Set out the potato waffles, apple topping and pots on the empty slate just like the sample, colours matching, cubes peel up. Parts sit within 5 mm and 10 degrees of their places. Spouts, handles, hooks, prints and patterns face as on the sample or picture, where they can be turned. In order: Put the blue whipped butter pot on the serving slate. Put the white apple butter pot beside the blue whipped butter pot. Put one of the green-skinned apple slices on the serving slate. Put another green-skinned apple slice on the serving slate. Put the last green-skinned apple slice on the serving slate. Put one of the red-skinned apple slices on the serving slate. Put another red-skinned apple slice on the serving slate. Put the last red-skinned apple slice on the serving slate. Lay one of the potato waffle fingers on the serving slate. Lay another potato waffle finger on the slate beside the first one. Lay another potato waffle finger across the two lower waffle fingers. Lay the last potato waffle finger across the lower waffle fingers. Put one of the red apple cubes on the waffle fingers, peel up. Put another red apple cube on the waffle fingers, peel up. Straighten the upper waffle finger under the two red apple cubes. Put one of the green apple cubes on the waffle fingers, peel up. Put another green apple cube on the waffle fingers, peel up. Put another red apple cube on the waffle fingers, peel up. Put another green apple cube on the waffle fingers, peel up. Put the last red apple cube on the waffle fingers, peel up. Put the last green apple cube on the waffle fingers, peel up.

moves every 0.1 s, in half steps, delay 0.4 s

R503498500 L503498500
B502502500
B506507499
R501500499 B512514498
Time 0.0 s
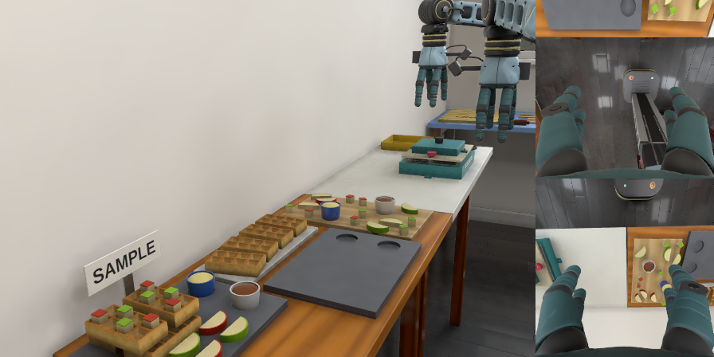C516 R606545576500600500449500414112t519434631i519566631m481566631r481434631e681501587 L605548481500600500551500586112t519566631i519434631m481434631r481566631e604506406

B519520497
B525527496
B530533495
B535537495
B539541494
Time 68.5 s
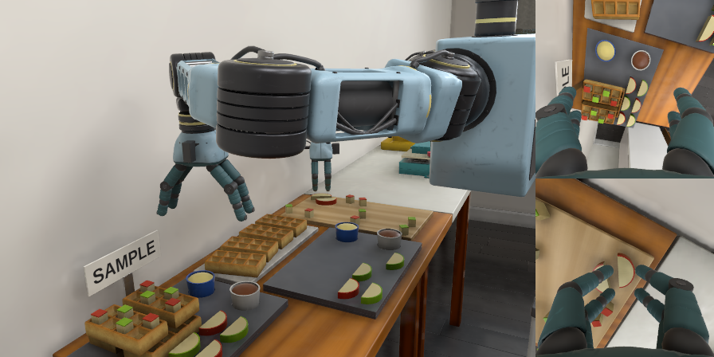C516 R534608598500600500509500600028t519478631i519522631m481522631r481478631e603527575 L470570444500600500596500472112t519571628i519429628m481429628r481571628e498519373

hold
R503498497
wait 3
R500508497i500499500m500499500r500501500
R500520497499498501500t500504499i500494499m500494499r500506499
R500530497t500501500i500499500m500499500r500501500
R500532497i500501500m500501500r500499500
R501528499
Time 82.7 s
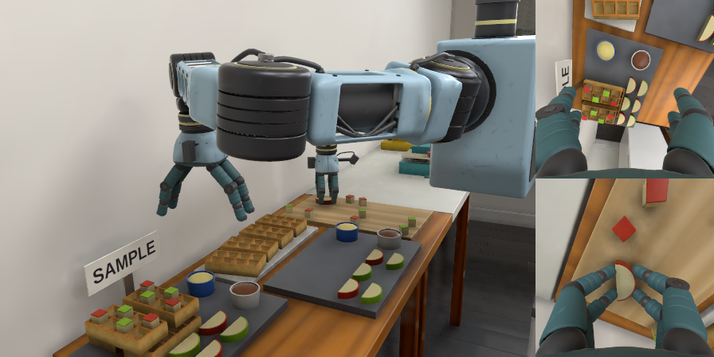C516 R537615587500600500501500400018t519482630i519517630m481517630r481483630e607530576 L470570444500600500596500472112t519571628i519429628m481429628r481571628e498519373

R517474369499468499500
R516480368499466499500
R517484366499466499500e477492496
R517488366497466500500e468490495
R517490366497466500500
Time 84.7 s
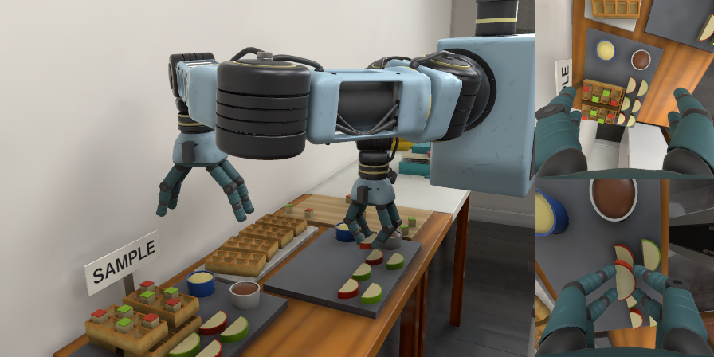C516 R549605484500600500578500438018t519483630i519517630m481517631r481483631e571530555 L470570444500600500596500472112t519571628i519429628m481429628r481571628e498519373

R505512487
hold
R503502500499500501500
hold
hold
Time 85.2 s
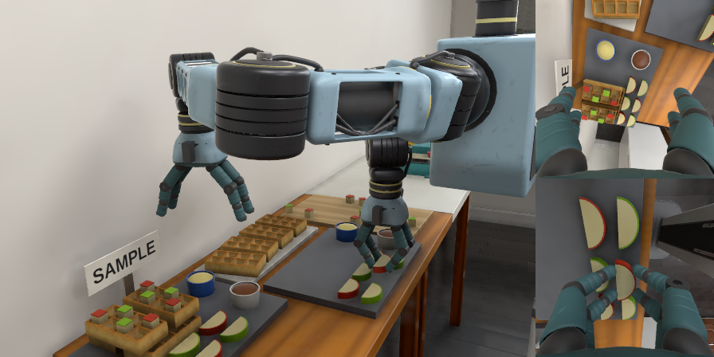C516 R551609468500600500586500449018t519483630i519517630m481517631r481483631e563535541 L470570444500600500596500472112t519571628i519429628m481429628r481571628e498519373

hold
hold
hold
R503498503
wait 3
R504506502
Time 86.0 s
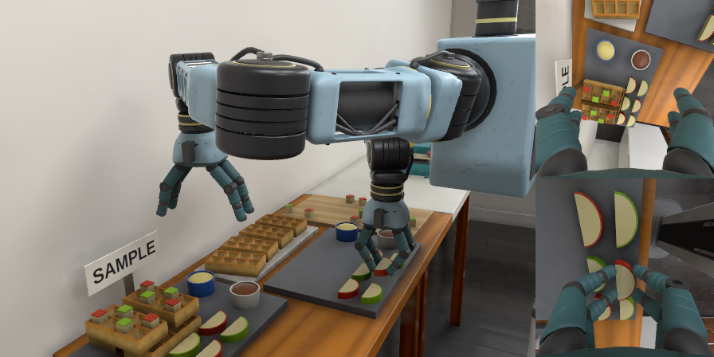C516 R552610468500600500586500449018t519483630i519517630m481517631r481483631e563535541 L470570444500600500596500472112t519571628i519429628m481429628r481571628e498519373

R504514502500502500500
R504522502
R504524502
R503520500
R503514500
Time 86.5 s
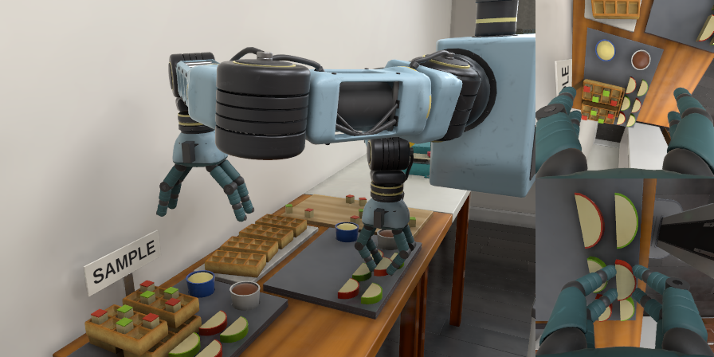C516 R552610468500600500586500449018t519483630i519517630m481517631r481483631e563535541 L470570444500600500596500472112t519571628i519429628m481429628r481571628e498519373

R503508500i500493499
hold
hold
hold
Rt500502500i500496499m500496499r500504499
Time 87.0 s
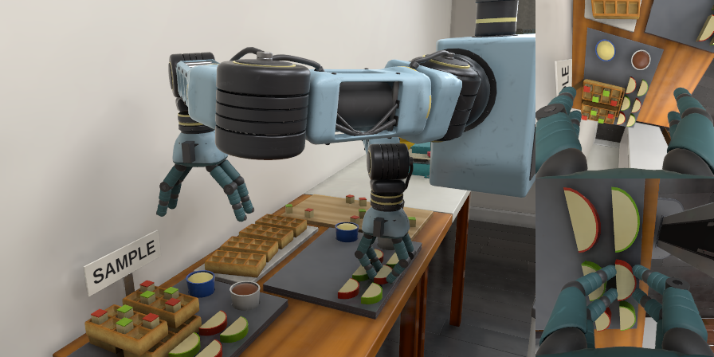C516 R552615468500600500586500449018t519483630i519517630m481517631r481483631e563538541 L470570444500600500596500472112t519571628i519429628m481429628r481571628e498519373

Rt500501500i500500499m500499500r500499500
Rt500498500i500502500m500502500r500498500
Rt500497500i500503500m500503500r500497500
hold
Ri500502500m500502500
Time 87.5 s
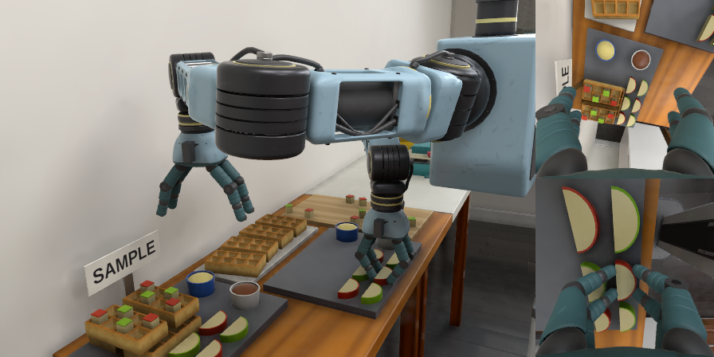C516 R552615468500600500586500449019t519482631i519518631m481518631r481483631e563538541 L470570444500600500596500472112t519571628i519429628m481429628r481571628e498519373

Rt500499500i500502500r500498500
Rt500499500m500501500
R503498500m500501500
R503494500t500499500
R503488500
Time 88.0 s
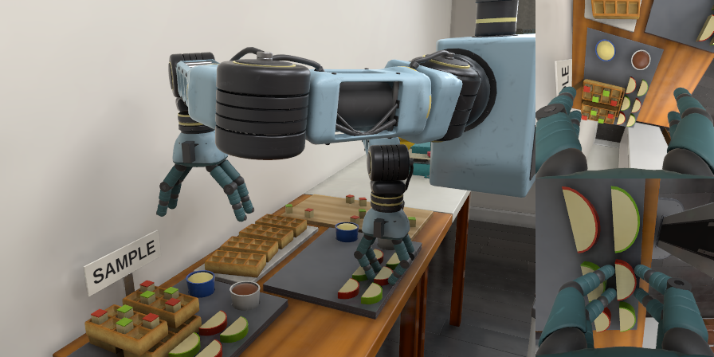C516 R552615468500600500586500449025t519479631i519521631m481521631r481480631e563538541 L470570444500600500596500472112t519571628i519429628m481429628r481571628e498519373

R503486500
R501482501
R501480501
R497470508
R488454522
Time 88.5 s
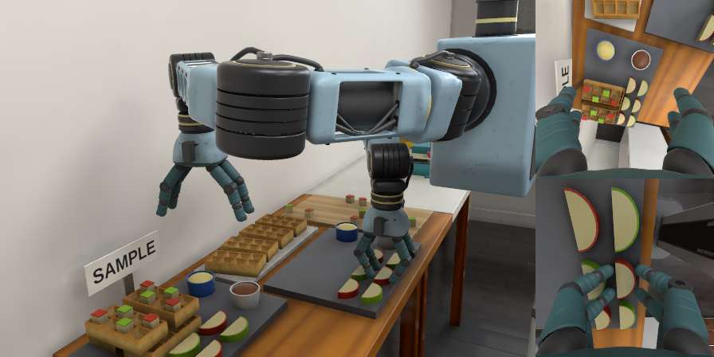C516 R552614468500600500586500449028t519478631i519522631m481522631r481478631e563537541 L470570444500600500596500472112t519571628i519429628m481429628r481571628e498519373

R473440544
R459432568
R451436579
R449446580501500499500
R457460571
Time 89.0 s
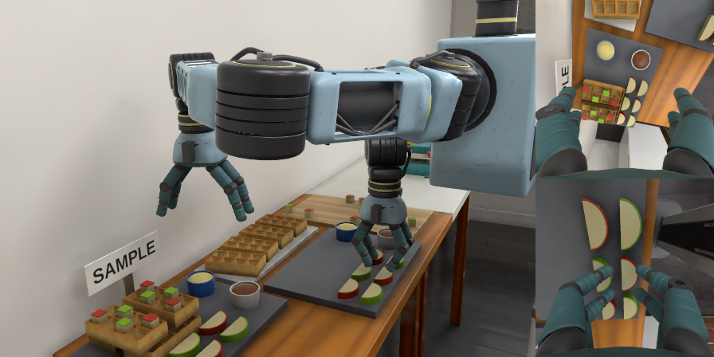C516 R550607471500600500586500449028t519478631i519522631m481522631r481478631e564535543 L470570444500600500596500472112t519571628i519429628m481429628r481571628e498519373

R467472555
R477482537
R488488522
hold
hold
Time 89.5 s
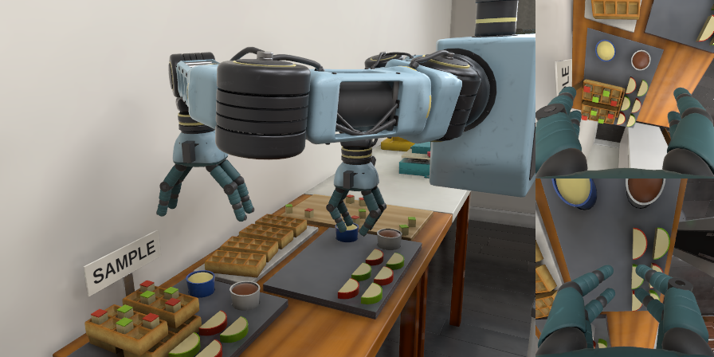C516 R540595486501600500586499449028t519478631i519522631m481522631r481478631e570527554 L470570444500600500596500472112t519571628i519429628m481429628r481571628e498519373

R501500501
hold
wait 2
Rt500496501i500504501m500504501r500496501
Rt500478503i500523503m500523503r500477503
Rt500454497i500549496m500548497r500452497
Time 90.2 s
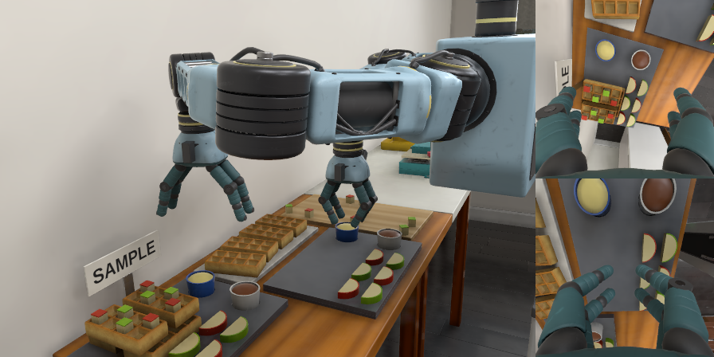C516 R537594490500600500586500449028t519478631i519522631m481522631r481478631e572525556 L470570444500600500596500472112t519571628i519429628m481429628r481571628e498519373

Rt500439484i500561485m500562484r500438484
Rt500453481i500552478m500551479r500449479
Rt500472483m500532482r500468482
hold
hold
hold
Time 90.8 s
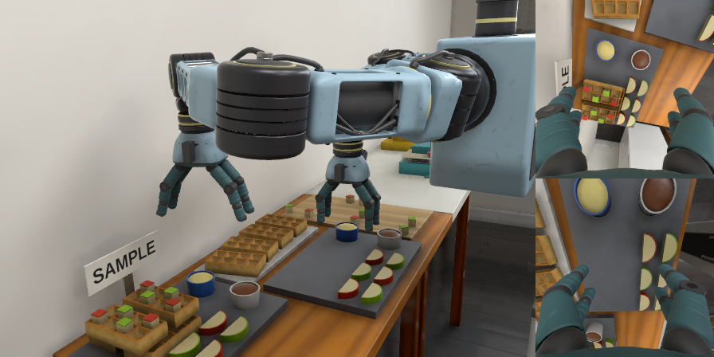C516 R537594490500600500586500449112t519433630i519563631m481563631r481437631e572525556 L470570444500600500596500472112t519571628i519429628m481429628r481571628e498519373

R503494503t500513508i500487508m500487508r500513508
R498488507500498500500
R488484525t500512507i500487508
R470484547t500512508i500489507m500489506r500510506
R454492573t500511507i500494504m500489507r500511507
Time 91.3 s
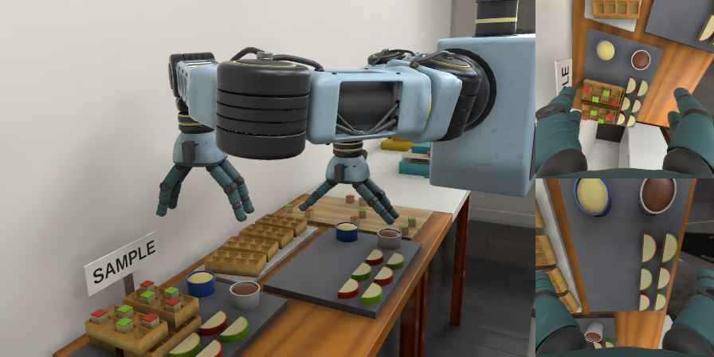C516 R537594490500600500586500449112t519406613i519592615m481594613r481406613e572525556 L470570444500600500596500472112t519571628i519429628m481429628r481571628e498519373

R442504593t500505503i500495503m500493505r500507505
R434514602t500504502i500495503m500496503r500506503
R433522607t500499500i500499500m500499500r500501500
R433528607t500503501i500495502m500495502r500506502e511506509
R433534607500498503500t500501501i500498501m500497502r500502502
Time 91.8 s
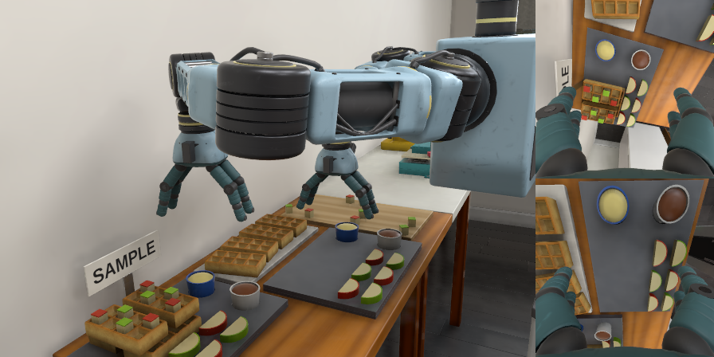C516 R531591499501600500586499449112t519427627i519575626m481575625r481424625e575524559 L470570444500600500596500472112t519571628i519429628m481429628r481571628e498519373

R433536604t500502501i500496502m500496502r500503502
R437538600t500504502i500494503m500493503r500505502
R443538591t500500501i500501500m500501500r500499500
R452538578t500503501i500498501m500496502r500504502
R464534558t500498499i500503499m500503499r500498499
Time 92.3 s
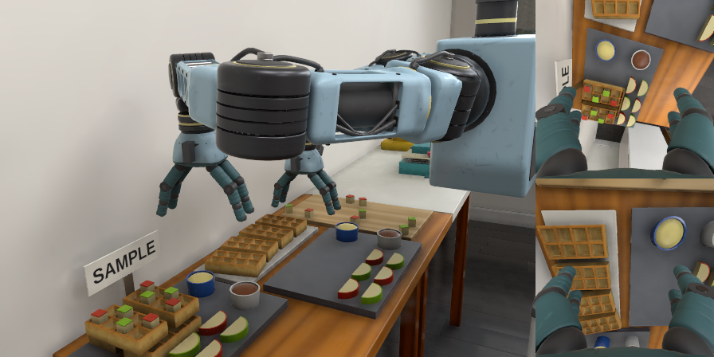C516 R515597521501600499587499450112t519429628i519570628m481571628r481430628e578526562 L470570444500600500596500472112t519571628i519429628m481429628r481571628e498519373

R476528539
R488518522r500497499
R494512511
hold
hold
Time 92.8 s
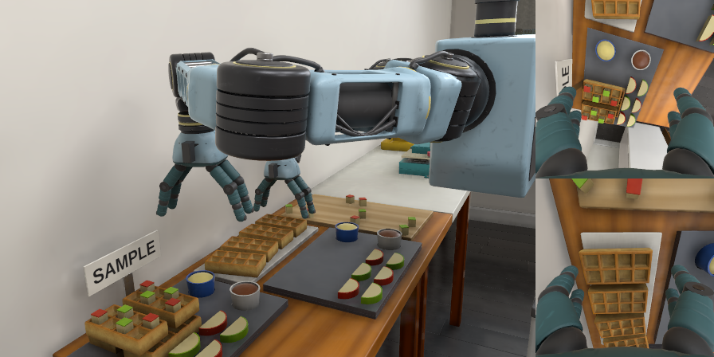C516 R504605538501600499587499450112t519431629i519569629m481568630r481432629e576531559 L470570444500600500596500472112t519571628i519429628m481429628r481571628e498519373

hold
hold
R506508500
R506518500501498501500
R506528500
R504530502
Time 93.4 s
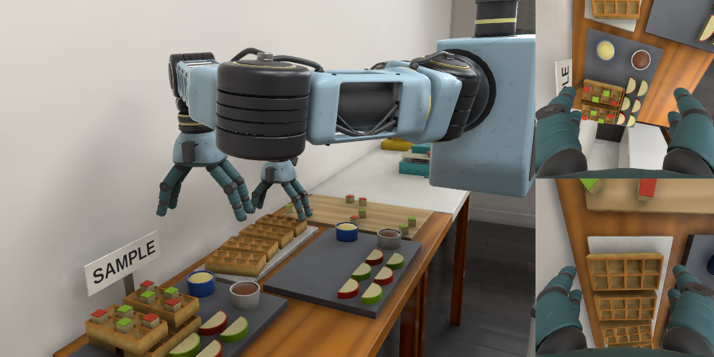C516 R502607540500600500587500450112t519429628i519570629m481570629r481429629e575532558 L470570444500600500596500472112t519571628i519429628m481429628r481571628e498519373

R503528500
R503522500
hold
hold
hold
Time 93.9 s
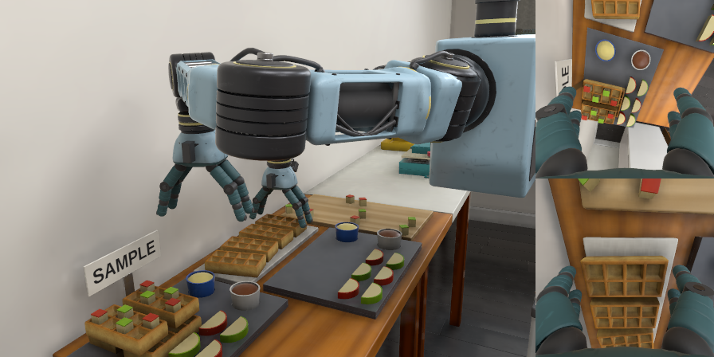C516 R503612540500600500587500451112t519429628i519570629m481570629r481429629e575534557 L470570444500600500596500472112t519571628i519429628m481429628r481571628e498519373

hold
Rt500511502i500489502m500489502r500513502
hold
Rt500509502m500491502r500510502
Ri500493503m500493503r500506503
Rt500508503i500487504m500487504r500510504
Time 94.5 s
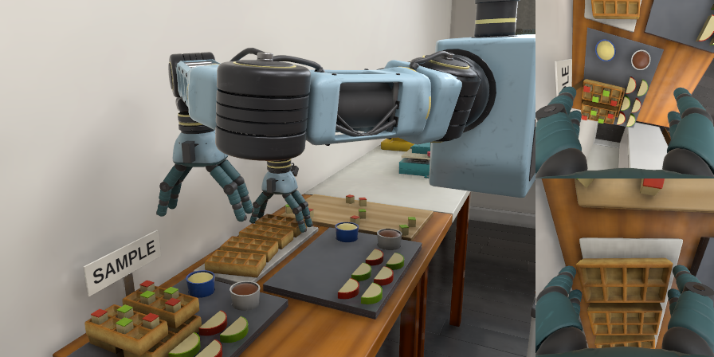C516 R503614540500600500587500451112t519430628i519570629m481570629r481429629e574536557 L470570444500600500596500472112t519571628i519429628m481429628r481571628e498519373

Rm500487504r500511504
R504496502m500489504
R503490500i500490503m500490503
R506472495500496500500
R511446482500488500500
R523430460500470500500
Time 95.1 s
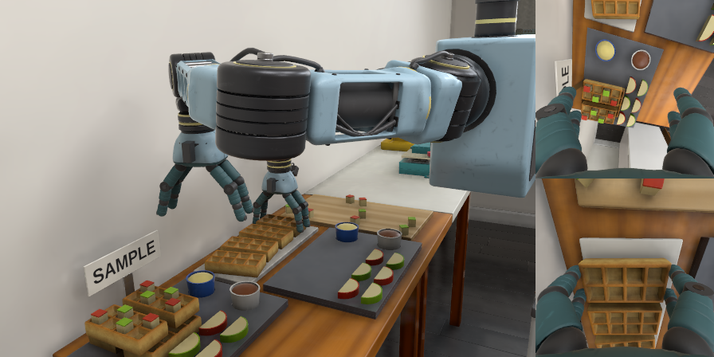C516 R503614540499600500587501451108t519438631i519563631m481563631r481437631e574536557 L470570444500600500596500472112t519571628i519429628m481429628r481571628e498519373

R536426431501450499500
R547438407500432497500
R553458393499422499500
R556478387499418499500
R556494387499416499500
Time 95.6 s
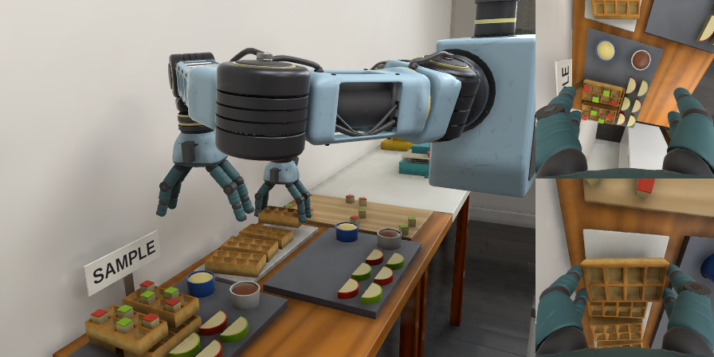C516 R505605536499600500592501461104t519440631i519560632m481561632r481439632e576532559 L470570444500600500596500472112t519571628i519429628m481429628r481571628e498519373

R558504386499416499500
R558512386499416499500
R558518386499416499500
R556524387499418499500
R553526396499424499500e465508459
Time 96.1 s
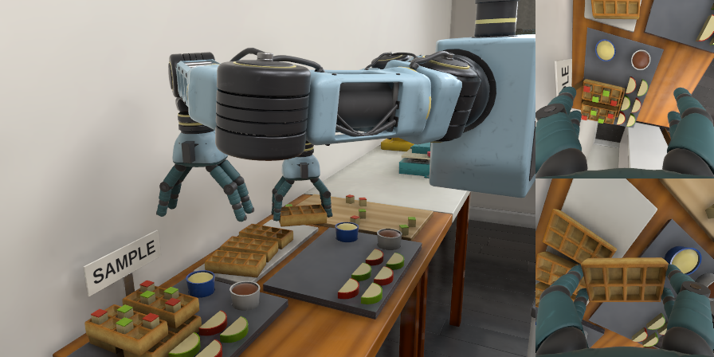C516 R516599513500600501598500517103t519440631i519560632m481560632r481440632e576527559 L470570444500600500596500472112t519571628i519429628m481429628r481571628e498519373

R548528408499432499500
R539528425499444499500
R530526444500458500500
R521522464499472501500
R512514481
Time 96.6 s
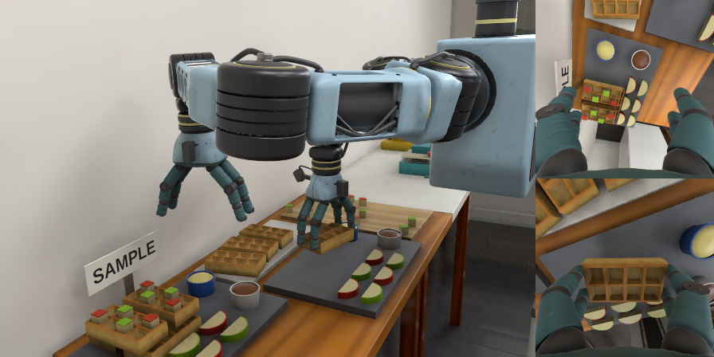C516 R527603490500600501571499570102t519441632i519559632m481559632r481441632e569529552 L470570444500600500596500472112t519571628i519429628m481429628r481571628e498519373

R507508490
hold
R503500500
R501498501500500500500
hold
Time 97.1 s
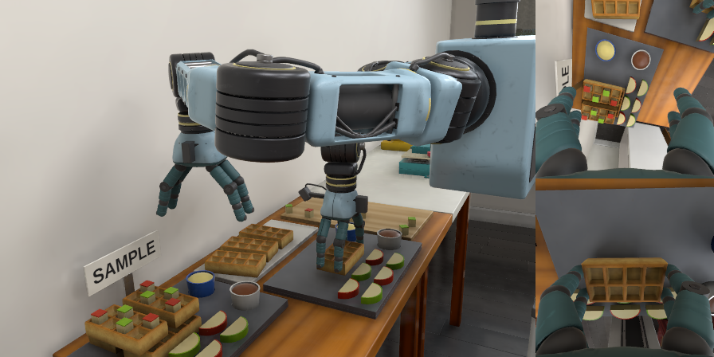C516 R532608480500600500551500586102t519441632i519559632m481559632r481441632e565531546 L470570444500600500596500472112t519571628i519429628m481429628r481571628e498519373

hold
R503504500
R503510500500498500500
R503516500t500504501r500506501
R503518500
R503516500
R504512502
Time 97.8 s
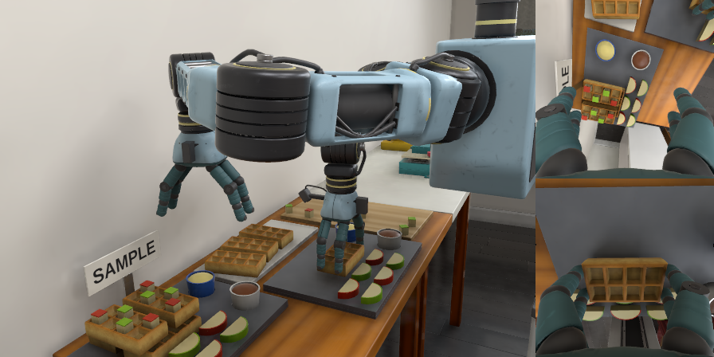C516 R532609480500600500551500586102t519441632i519559632m481559632r481441632e564532545 L470570444500600500596500472112t519571628i519429628m481429628r481571628e498519373

hold
R503502500499500501500
hold
hold
hold
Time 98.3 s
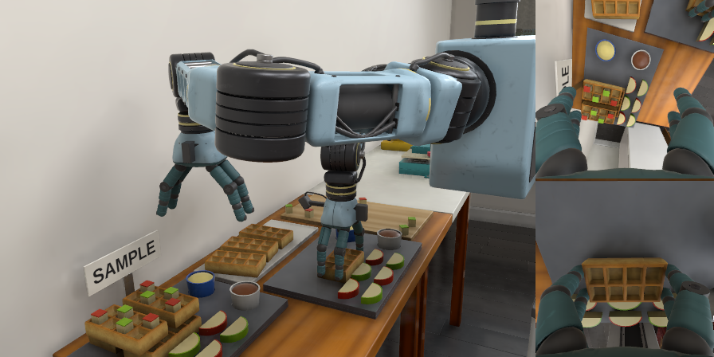C516 R532613480500600500550500587101t519441632i519559632m481559632r481441632e564534545 L470570444500600500596500472112t519571628i519429628m481429628r481571628e498519373

Rt500502501i500497501m500497501r500502501
Rt500499500i500501500m500501500r500499500
Rt500498500i500502500m500502500r500498500
Rt500496500i500504500m500504500r500496500
Rt500489496i500511496m500511496r500489496
hold
Rt500493497
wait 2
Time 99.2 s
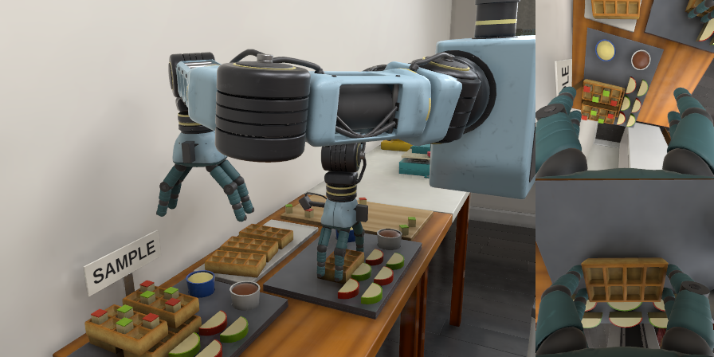C516 R532613480500600500550500587107t519439632i519562632m481562632r481438632e565534545 L470570444500600500596500472112t519571628i519429628m481429628r481571628e498519373

hold
R503494500 L504502504
R504486504 L505508512
R509464513r500499500 L509522533
R518444525 L514538556
R532430546 L517556580e464496564
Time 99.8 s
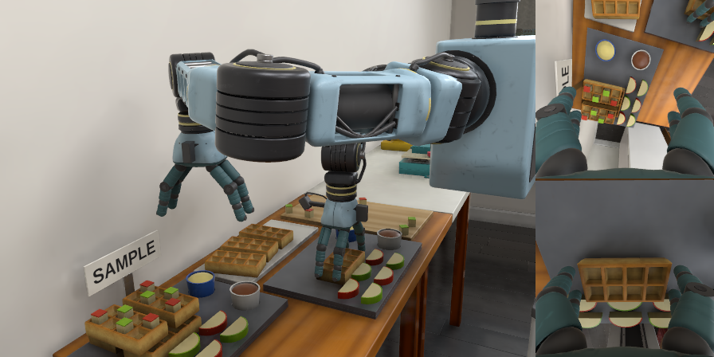C516 R532613480500600500550500587112t519429628i519571628m481571628r481429628e565534545 L470570444500600500596500472112t519571628i519429628m481429628r481571628e498519373

R544424568 L522570597e459502582
R555426585 L523580607e458506599
R563432594 L526584610
R567438599 L525584608
R569444600 L525584603
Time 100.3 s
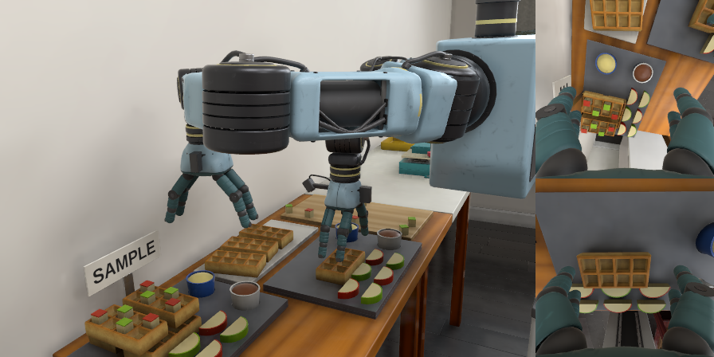C516 R535603485499600500550501587112t519429628i519571628m481571628r481428628e567529550 L471578454501600500596499472112t519571628i519429628m481429628r481571628e494519380

R569448603 L522578591503500503500
R569452603 L519570578
R570456604 L515556560
R571460606503500497500 L511544541
R570462604 L506528521
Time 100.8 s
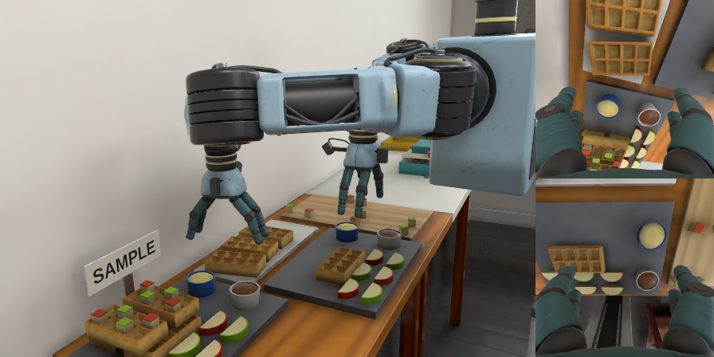C516 R548589505499600499550501587112t519429628i519571628m481571628r481428628e586519567 L476596477501600499596499472112t519571628i519429628m481429628r481571628e486522402

R567466601 L503516509
R562470593
R554474581
R543480564
R532486546
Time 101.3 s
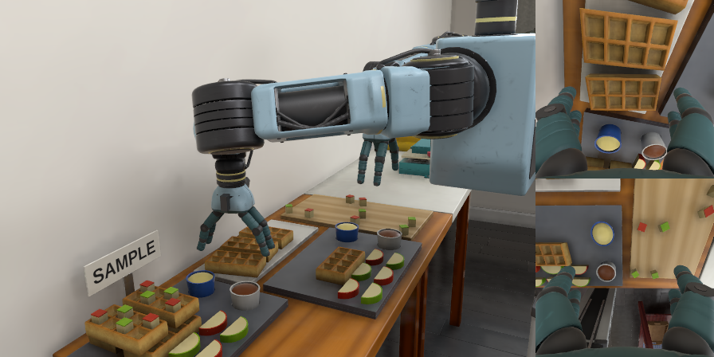C516 R562580528499600500550501587112t519429628i519571628m481571628r481428628e617517577 L478606488500600500596500472112t519571628i519429629m481429629r481571628e485528415

R520492528
R511496515
hold
hold
hold
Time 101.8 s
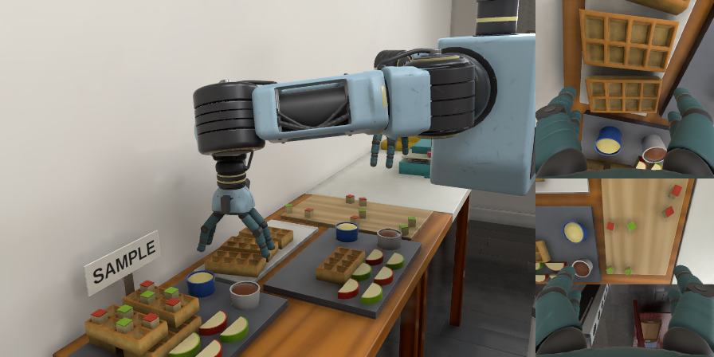C516 R572575543500600500550500587112t519429628i519571628m481571628r481428628e641519575 L478607488500600500596500472112t519571628i519429629m481429629r481571628e485529415

hold
hold
R502498496
R500498494
hold
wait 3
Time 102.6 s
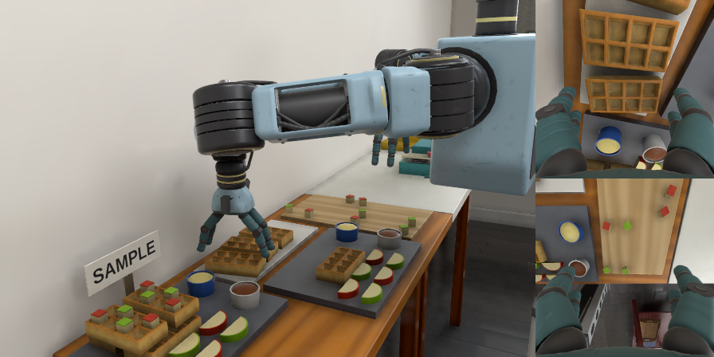C516 R572575545500600500550500587112t519429628i519571628m481571628r481428628e643520574 L478607488500600500596500472112t519571628i519429628m481429629r481571628e485529415

L500508497
L499518496
L499528496
L500532497
L501528499
L503522497
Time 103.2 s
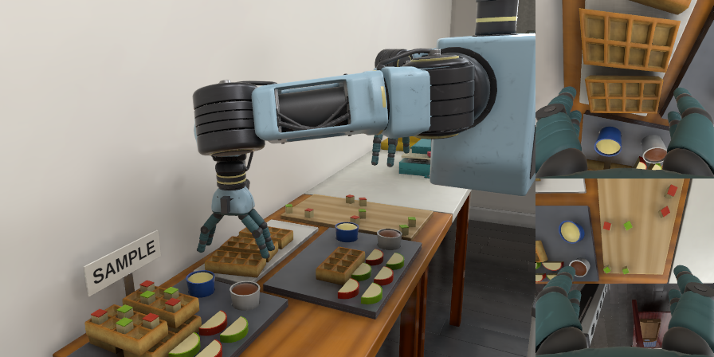C516 R572575544500600500550500587112t519429628i519571628m481571628r481428628e642520575 L478608488500600500596500472112t519571628i519429628m481429629r481571628e485529415

L503512497
hold
hold
hold
Lt500494503i500506503m500506503r500495503
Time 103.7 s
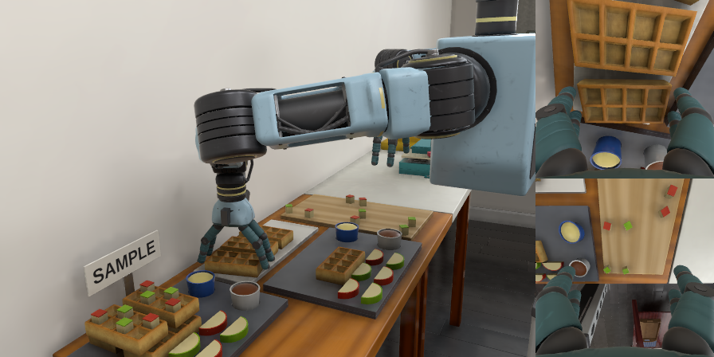C516 R572575544500600500550500587112t519429628i519571628m481571628r481428628e642520575 L477614488500600500596500472112t519571628i519429629m481429629r481571628e486531416

Lt500488503i500512503m500512503r500489503
Lt500488502i500512502m500512502r500488502
Lt500499500i500501500m500501500r500499500
Lt500499501i500506503m500506503r500496502
Lt500498502i500507504m500507504r500495503
Lt500491503i500513504m500513504r500488504
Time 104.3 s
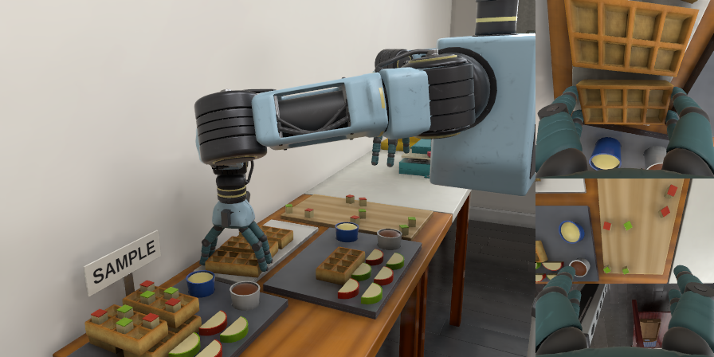C516 R572575544500600500550500587112t519429628i519571628m481571628r481428628e642520575 L477614488500600500596500472112t519565630i519434630m481434630r481566630e486532416

L501494499r500488503
L504486496499498499500i500511502m500511502
L516468488499486499500
L532454478500468500500
L551452469500448500500e497474465
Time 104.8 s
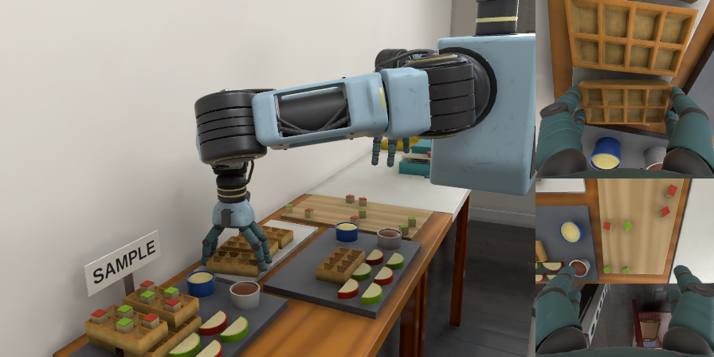C516 R572575544500600500550500587112t519429628i519571628m481571628r481428628e642520575 L478614488499600500596501472111t519564631i519437631m481437631r481564631e486532416

L566460465500434500500e498478466
L576472470499426499500e499484479
L580482477499422499500
L581490490499420499500
L579496500500420500500
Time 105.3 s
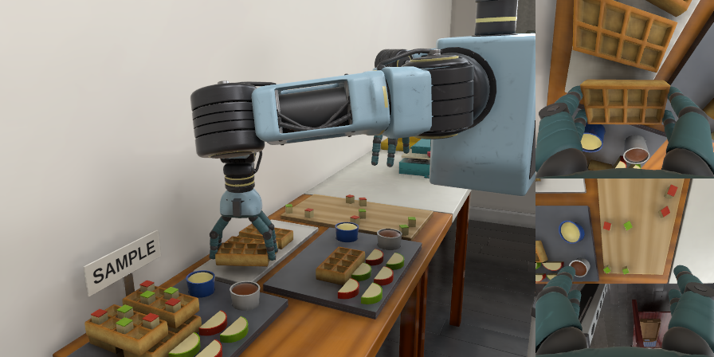C516 R572575544500600500550500587112t519429628i519571628m481571628r481428628e642520575 L483607484500600500600500492105t519561632i519440632m481440632r481561632e485529412

L579502511500420500500
L576508520500424500500
L568512526500430497500
L560514529501438499500
L547514527500452500500
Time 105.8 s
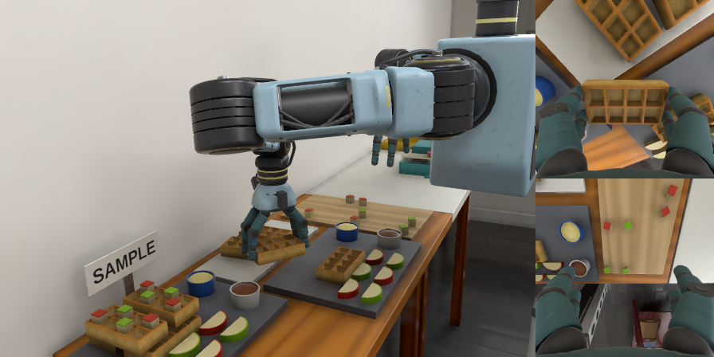C516 R572575544500600500550500587112t519429628i519571628m481571628r481428628e642520575 L500604482500600500588501548103t519560632i519441632m481440632r481560632e485527410

L535514522500466500500
L521512513500480500500
L511510506
L504504499501496499500
hold
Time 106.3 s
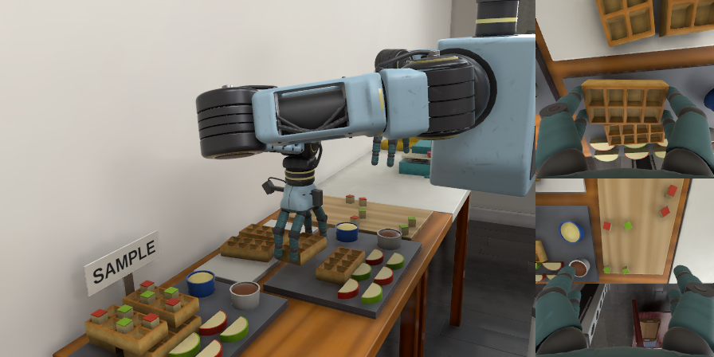C516 R572575544500600500550500587112t519429628i519571628m481571628r481428628e642520575 L513607488500600499557500582102t519560632i519441632m481441632r481560632e486531419

L500500497
hold
hold
L501498499
L501502499
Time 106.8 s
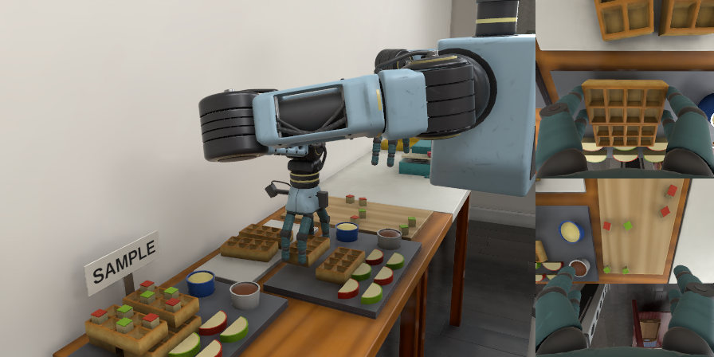C516 R572575544500600500550500587112t519429628i519571628m481571628r481428628e642520575 L515608489501600500551500586102t519560632i519441632m481441632r481559632e486532422

L501508499
L500514497500498503500
L500518497
L501518499
L501514499
L501508499
L500504497
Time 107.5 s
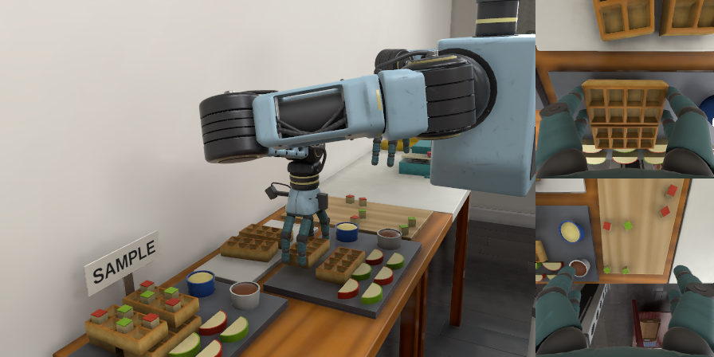C516 R572575544500600500550500587112t519429628i519571628m481571628r481428628e642520575 L515610489500600500551500586102t519560632i519441632m481441632r481559632e486533422

hold
hold
hold
Lt500498501i500503501m500503501r500497501
Lt500499500i500499500m500499500r500499500
